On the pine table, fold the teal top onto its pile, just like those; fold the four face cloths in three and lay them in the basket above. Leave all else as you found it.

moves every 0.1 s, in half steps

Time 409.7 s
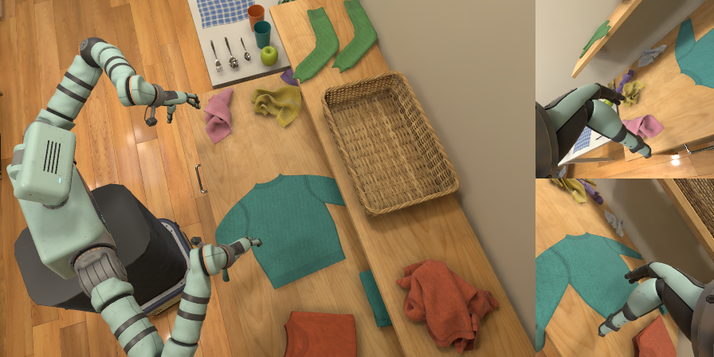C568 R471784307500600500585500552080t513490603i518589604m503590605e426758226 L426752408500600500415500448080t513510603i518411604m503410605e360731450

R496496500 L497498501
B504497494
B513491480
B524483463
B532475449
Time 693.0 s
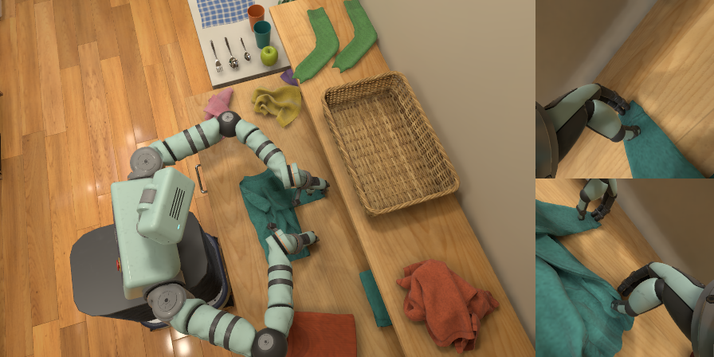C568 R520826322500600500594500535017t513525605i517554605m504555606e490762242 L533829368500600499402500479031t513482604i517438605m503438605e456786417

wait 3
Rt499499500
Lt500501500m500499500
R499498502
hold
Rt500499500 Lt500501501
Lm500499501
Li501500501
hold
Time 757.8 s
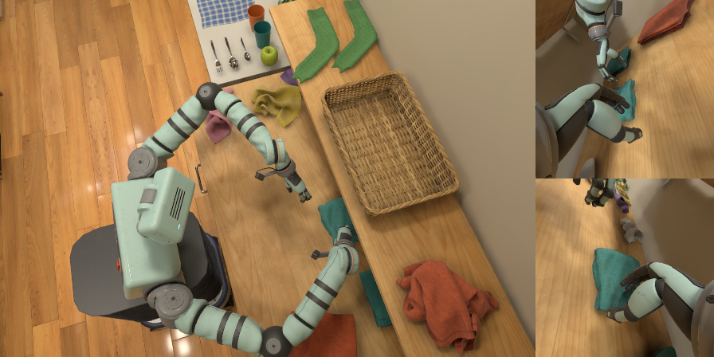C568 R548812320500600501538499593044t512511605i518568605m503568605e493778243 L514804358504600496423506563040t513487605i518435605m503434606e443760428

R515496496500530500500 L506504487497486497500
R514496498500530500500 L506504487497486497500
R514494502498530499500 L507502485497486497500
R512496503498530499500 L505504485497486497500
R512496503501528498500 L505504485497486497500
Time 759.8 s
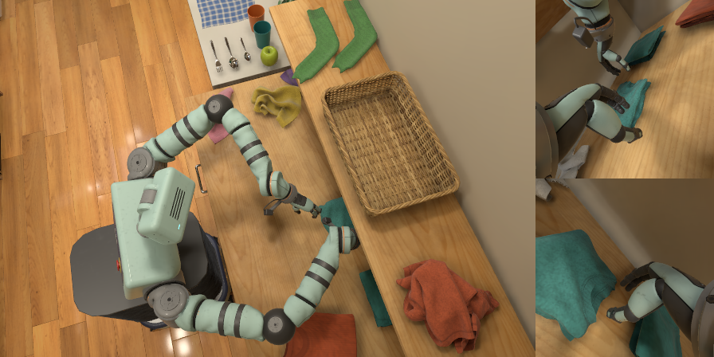C568 R562812322500600500593499536044t512511605i518568605m503568605e495770254 L521811343513599495405514527040t513487605i518435605m503434606e452755413

hold
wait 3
R497496503
hold
hold
hold
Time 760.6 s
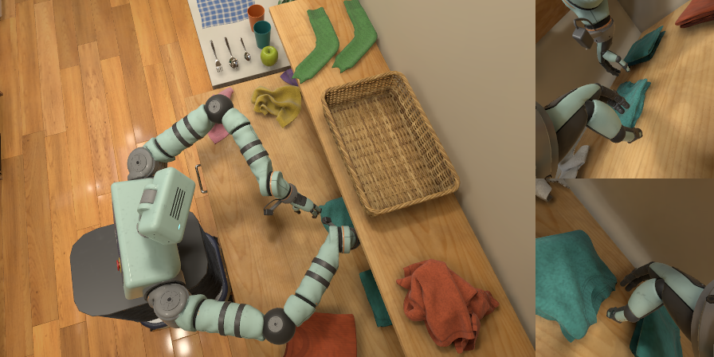C568 R562812323500600500593499536044t512511605i518568605m503568605e495771254 L521811343513599495405514527040t513487605i518435605m503434606e452755413

R502498505500502500500t500505500i500495500m500495500 L509498489500498500500t500494500i500505500m500506500
R508498510 L521498479500496500500
R514500513500502500500t500505500i500495500m500495500 L529500476500494500500i500505500m500506500
R513500515t500505500i500494500m500495500 L532502473500492500500t500497499m500501499
R515500516501504498500t500504500m500495500 L533504471501492498500t500490498i500506499m500503499
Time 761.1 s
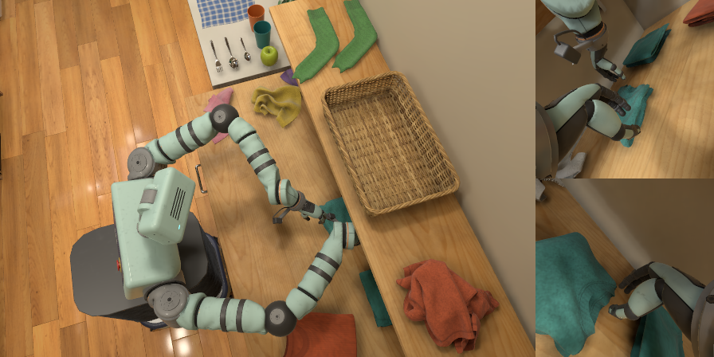C568 R566813326500600501594500534030t513518605i518560606m504561605e496772259 L529812337513599496403513522027t513480604i518440605m503440605e456756405

R516502518t500502500i500498500m500499500 L533506471499492497500t500498500i500502500m500501500
R518504517501504498500t501509498i500494498m500497499 L533508471498492499500t500492498i499506498m500504499
R518506517501504498500t500502500i500498500m500499500 L533510471500492500500t500503500i500499500m500500501
R519508515499504497500t500508498i500494499m500497499 L532512473501494498500t500503501
R517510515499504497500t499498501i500502501m500500501 L531514475499494497500m500499500
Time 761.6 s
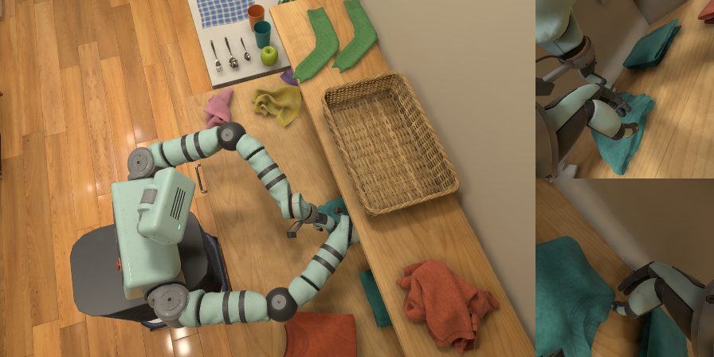C568 R572815330501600501595499531020t513523604i518555605m504558605e497774268 L538815330513599497402513516022t513477604i518443605m503442606e461761392

R516514514502504496500 L530518478499494497500
R516518514502504496500t500496501 L526520481501494498500t500501500
R515518511 L521520483501494498500
R509516509501502498500i500501500 L517518488
R502508505 L508510493498498499500
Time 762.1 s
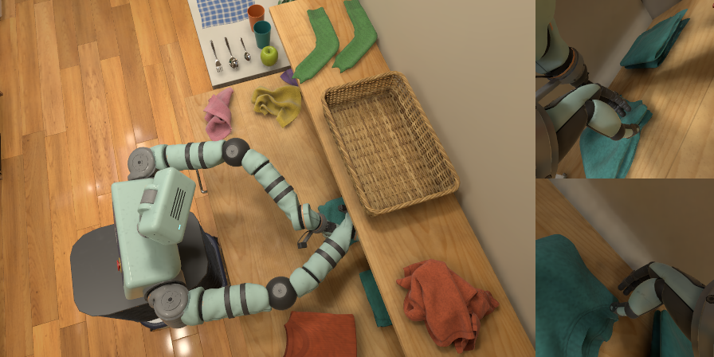C568 R577821333502600502596497528024t513521605i518558606m504558606e497778276 L545821325514599498402514511024t513479604i518442605m503442605e464768381

R497500501499502497500
hold
L497496503
hold
R496498500
R495502502 L496502500
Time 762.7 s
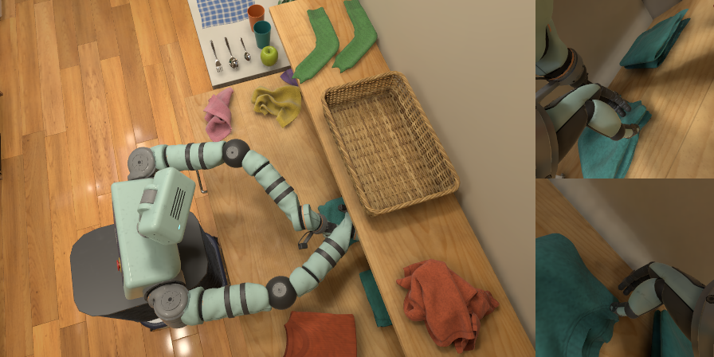C568 R577821333504600501596496527024t513521605i518558606m504558606e497778276 L546822324514599497402514510025t513480604i518442605m503442605e464769381

R495510502 L494510499
R494516499 L493516501
R494520499 L493520501
R496518500 L496518500
R495516502 L496516500
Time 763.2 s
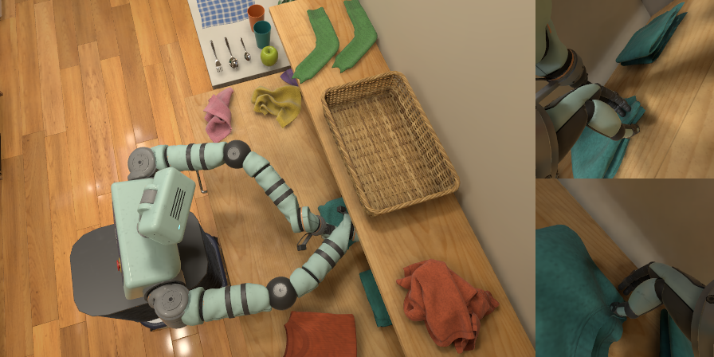C568 R577827334504600501596496527024t513521605i518558606m504558606e497781276 L545827324514599497402514510025t513480604i518442605m503442605e465772381

R494512499 L496512500e502508492
R496512500 L497510501
R498512499t500499500 L497506501m500500501
L499506502
Li500500501
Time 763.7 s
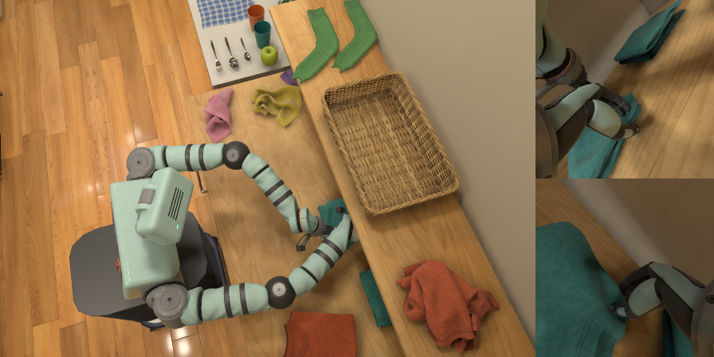C568 R576828334503600501596496527023t512522604i518558606m504558606e497782277 L545829324514599497402515510025t513479604i518442605m503442605e465772380

Rt501497501
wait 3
Rt501496501 Li499499500m501500501
hold
hold
Li500499500
Rt501495502
Lm500499501
hold
Rt501495501
R498512499499500502500
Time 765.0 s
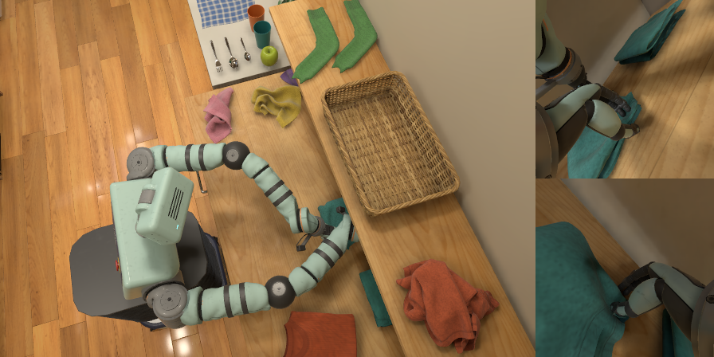C568 R577828334503600501596497527024t513522605i518558606m504558606e497782277 L545829324515599497402515510025t513479604i517442605m504442605e465772380

R498512499498500504500
R497510501497500505500t501494501
R497510501498500508500 Li501499500
Rt501493501
R498510499499500502500 Lm499499501
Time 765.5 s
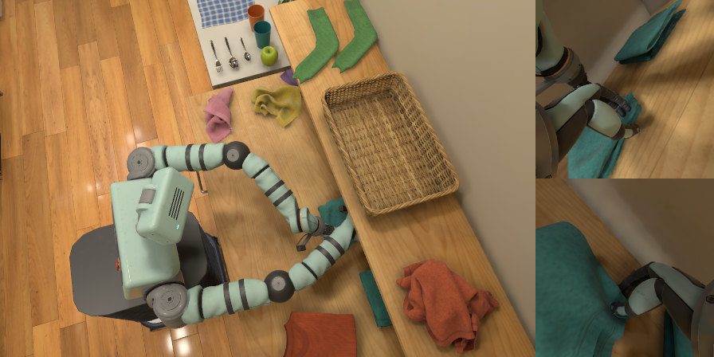C568 R576828334497600500596502527023t512522605i518558606m504558606e497782281 L545829324515599497402515510024t513479604i518442605m504442605e465772380

Lm499498501
Rt501493501
Rt501492500 Li500499500
hold
R496510500t500502501i500494500m500494500 Lt500495500i500504500m500504501
R492508498t500503501 L502504501m500505500
Ri500494500m500494500 L504504502t500495500i500504500
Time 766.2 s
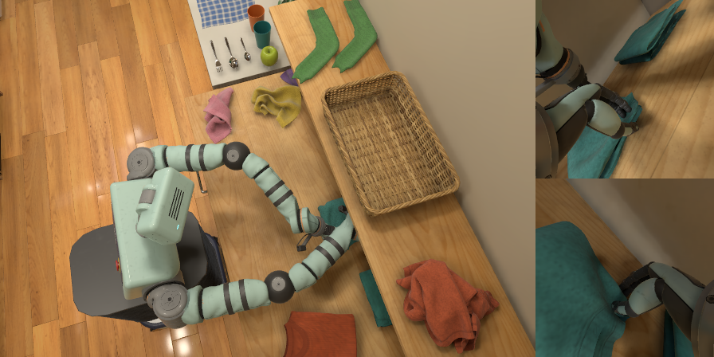C568 R576828334497600500596503527016t512525604i518553606m504553606e497782280 L545828324515599497402515510018t513476604i518445605m503445605e465772380

R493510497t501504500i500494499m500494499 L504506502t500496500i500505500m500505500
R492510498t500504500i500494500m500494500 L504506502t500496500i500505500m500505500
R492510498i500494500m500494500 L504506502t500496500i500505500
R495510497t501503500i500494500m500494500 L504506502t500496500i500505500m500499500
R495510497t501503500i500493499m500493499 L504506500t500495500i500506500
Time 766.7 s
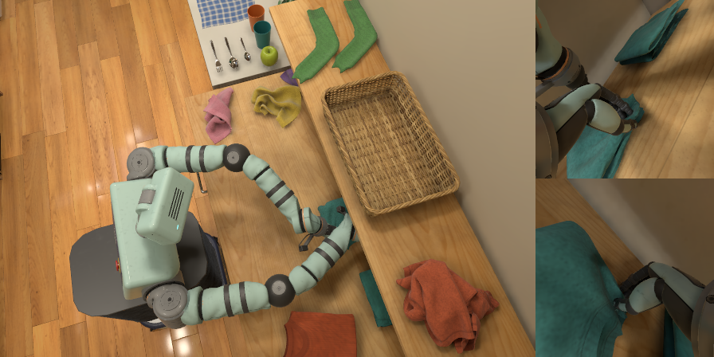C568 R575828333497600500596503527005t512529604i518547606m503546606e497782278 L547828324515599497402515510008t513471605i518450606m503449604e465773379

R492510498t500503500i500492498m500493499 Lt500495500i500506500
R492510498t500498500i500492498m500493499 L504506502t499494500i500507500m500498501
Rt501504499i499493498m500496498 Lt499494499i500502499
R496510498t502515495i498487495m501493496 L500506500t499493499
Rt503525490i497482492m501490494 Lt500492499
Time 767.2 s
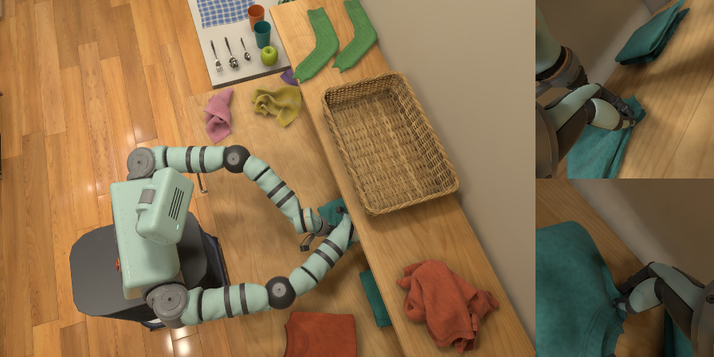C568 R574828333497600500596502527001t513530604i519544606m503543606e497782276 L548828324514599497402515510003t513466605i518453606m503448604e465774378

Rt503527488i497480490m501489493 L500506500
Lt500493498i499505499m500500501
Ri497480490 Lt501484493i499512496m500504499
Lt503473487i498519492m500508497
Lt503469485i498521490m501509496
Lm501507497
hold
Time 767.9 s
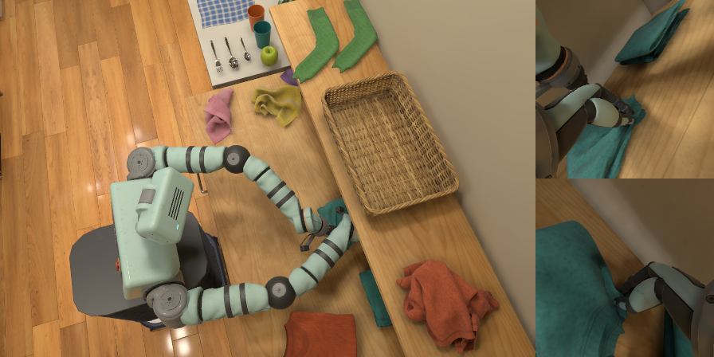C568 R574828333497600500596502527001t512530604i518544606m503543606e497782276 L548828324514599497402515510000t513463605i518453606m504452604e465774378

hold
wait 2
R496508498
R496502498499500497500 L500500500
R499496497500500496500 L500494500
R499490497502500496500 L498488499
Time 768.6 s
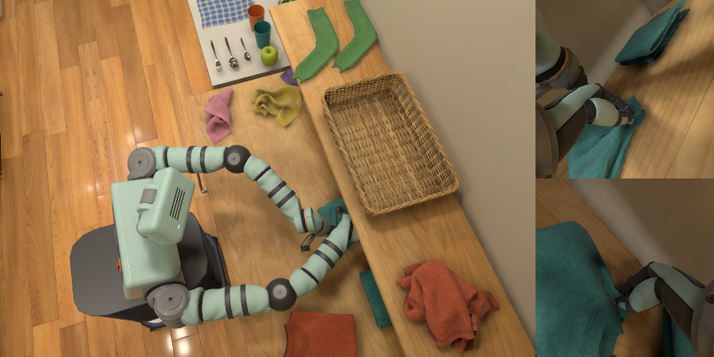C568 R574827333499600500596501527001t512530604i518544606m503543606e498781275 L548828324514599497402514510000t513463605i518453606m504452604e465774378

R496482498503500495500 L496482500
R495478497502500492500 L496478500
R495476497501500494500 L494478499
R494480499502500496500t504527488 L496482500
R496484500502500496500e499492502 L496484500
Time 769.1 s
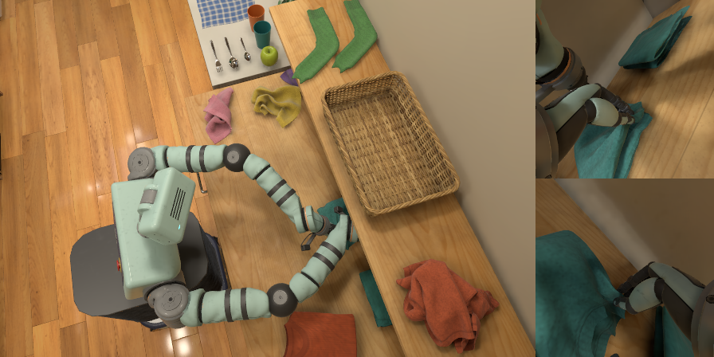C568 R574823332504600502596496527000t512530604i518544606m503543606e498779271 L548823323514599497402514510000t512463605i518453606m504452604e465771378

R497490501
Rm502489494 L497496503
hold
R496498500i497480490
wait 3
L495500502
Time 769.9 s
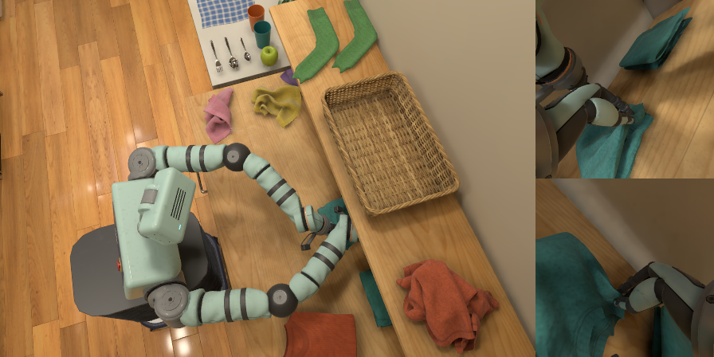C568 R574822332505600502596495527000t512530604i518544606m501542605e498777271 L548822323514599497402514510000t512463605i518453606m504452604e464771378

hold
hold
hold
R495502506 L497500503
R492506512 L496504505
R491508516 L494508508
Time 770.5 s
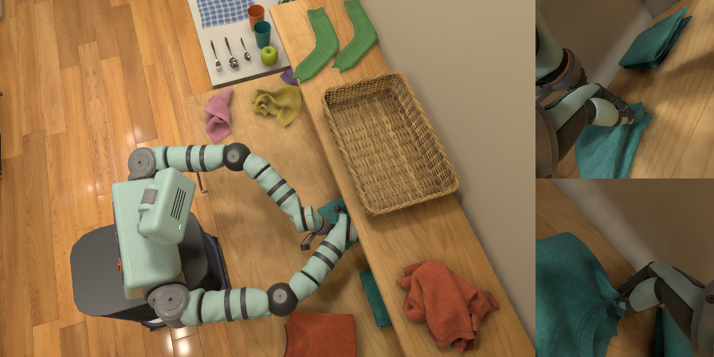C568 R574823334505600502596495527000t512530604i518544606m501542606e498778272 L548823324514599497402514510000t512463605i518453606m504452604e465771379

R490508517 L494508508
R491508516 L495506506
R491508514 L493504506
R494504508 L494502504
hold
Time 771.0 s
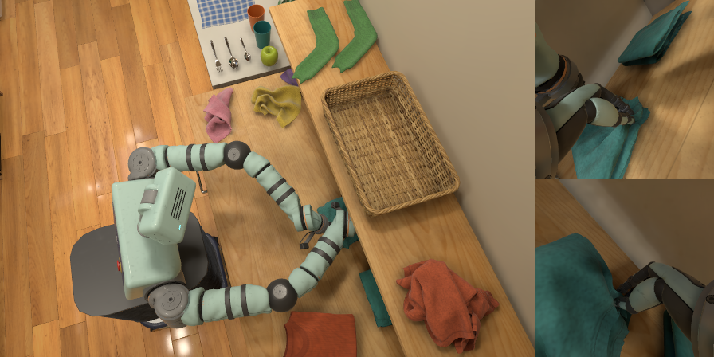C568 R573825337505600502596495527000t512530604i518544606m501542606e498779274 L547825325514599497402514510000t512463605i518453606m504452604e465772380

L497498501
hold
hold
R499496502 L495496502
R501496503t503521491i498486493m503494496 L492496503t503479490i499516493m500503499
R501496503t501504497i499502499m502507499 L490498502t501498497i499502497m500496500
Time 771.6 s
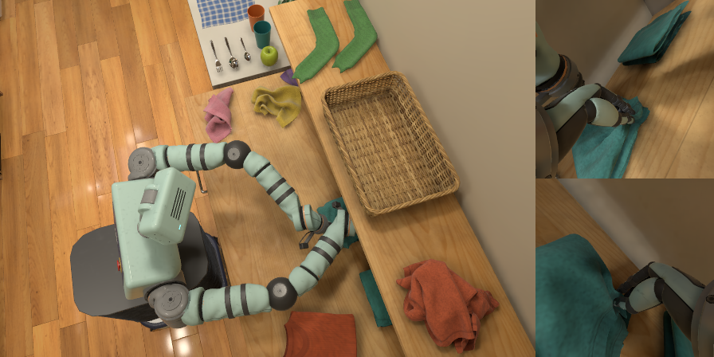C568 R573825338505600502596495527000t512530604i518543606m502543606e497779275 L547825325514599497402514510000t512462605i520454606m504451604e465772381

R501498503t501489500i500517500m501516500 L491498500t501515499i498489499m499491501
R501498503t500485500i499518499m500515499 L491496500t501519500i496485500m499491501
R502496501t500484501i499517499m500514500 L492496503t501519500i498486500m500492501
R502496501t500492500i500507499m500507500 L492496503t500509500i499494500m500497500
R501496503t500498500i500501500 L490498502t500503500m500499500
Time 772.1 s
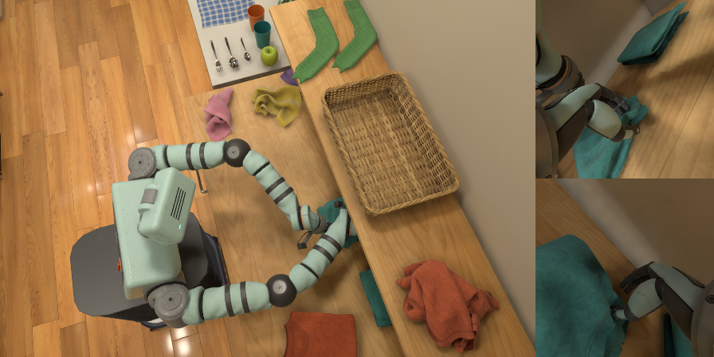C568 R575825338505600502596495527034t512516604i518564605m503562605e497780278 L545826325514599497402514510028t513481604i517440605m503441605e464771382

R501496503 L490498502
R501496503 L491496500
Lt500499500
hold
hold
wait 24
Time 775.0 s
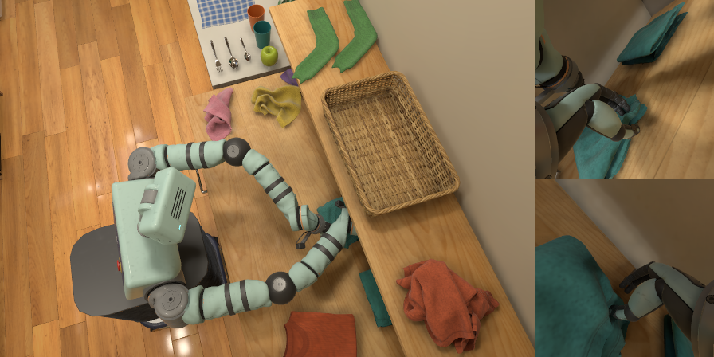C568 R576825338505600502596495527033t512516604i517562605m503562605e497780279 L544826325514599497402514510027t513480604i517440605m503440605e464770383

R496486500 L496490500
R496474498 L496484500
R495470497 L495484502
R495472497 L495486502
R496480498 L497488501
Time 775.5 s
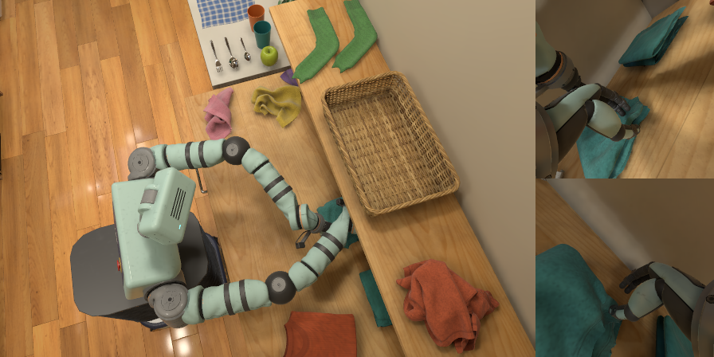C568 R576820338505600502596495527033t512516604i517562605m503562605e497778279 L544823325514599497402514510027t513480604i517440605m503440605e464769383

R497488497501498498500
R495494496501496498500
R494494495501492498500
R493494497501488498500
R492494494501486498500 L496496500501500498500
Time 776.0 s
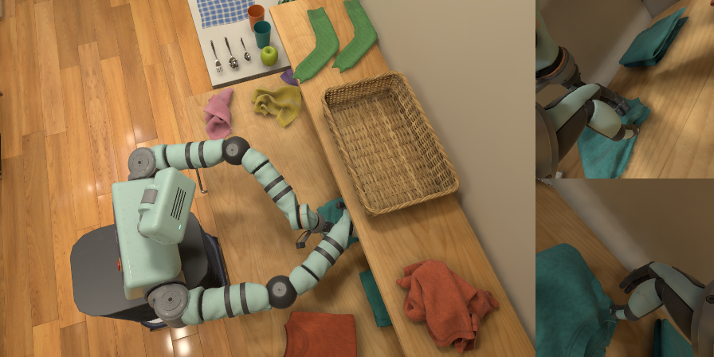C568 R576819337506600503594493534033t512516604i517562605m503562605e497778276 L544823325514599497402514510027t513480604i517440605m503440605e464769383

R490496493502482496500
R491496491503476495500
R491496491503472495500
R491496491502470496500 L497496501499500497500
R491498491502468496500
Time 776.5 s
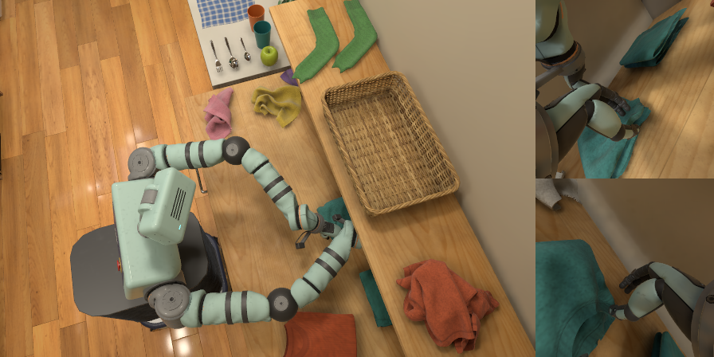C568 R575819335509599506582489556033t512516604i517562605m503562605e498780268 L544822325515599497402516510027t513480604i517440605m503440605e464769383

R489496491504466495500
R489496491505464494500
R489496491505464494500 L496496500501500498500
R488498492506464496500 Le501500494
R489498491505466498500 L497498501499500497500
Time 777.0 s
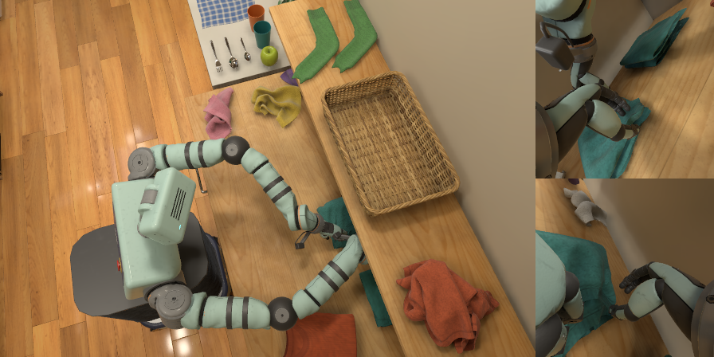C568 R573819332510598515558482579033t512516604i517562605m503562605e498786263 L544822325516599497402517510027t513480604i517440605m503440605e464768383

R491496491504466495500
R490496493504470495500 L497496501
R491498496503482499500
hold
L495496502
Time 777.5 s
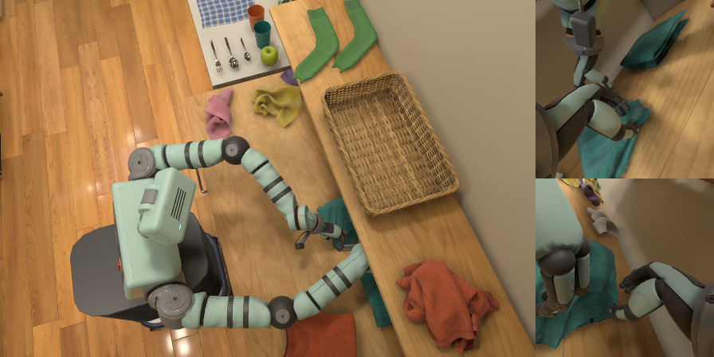C568 R572819331509598519543479588033t512516604i517562605m503562605e498789263 L544822325517599497402517510027t513480604i517440605m503440605e464768383

hold
hold
hold
R499508502496500500500 L499504502
R502518501492500503500 L502512501
R502524501491500505500 L502516501
